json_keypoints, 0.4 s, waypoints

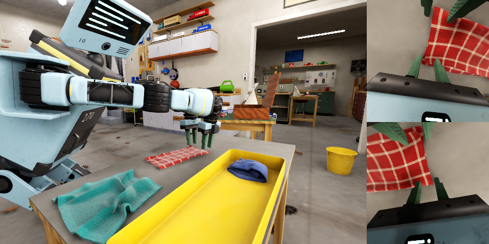R 632 -20 34, -11 7 -99, 80 59 -5, 33. L 571 60 33, 4 -13 -99, -80 -60 5, 33. Base. Camera 449 -815 302, 9 98 -18, 100 -9 -2
{"right": {"points": [645.6, -28.5, 153.4, 610.7, -36.0, 35.8, 653.2, -4.6, 33.1]}, "left": {"points": [566.9, 75.0, 152.1, 550.0, 44.2, 34.4, 592.4, 75.9, 31.9]}, "base": [0.0, 0.0, 0.000]}

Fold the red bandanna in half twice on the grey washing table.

{"right": {"points": [644.8, -30.1, 132.4, 609.8, -37.0, 14.8, 652.9, -6.3, 12.1]}, "left": {"points": [569.0, 73.8, 132.6, 552.3, 42.8, 14.9, 594.8, 74.6, 12.5]}, "base": [0.0, -0.2, 0.000]}
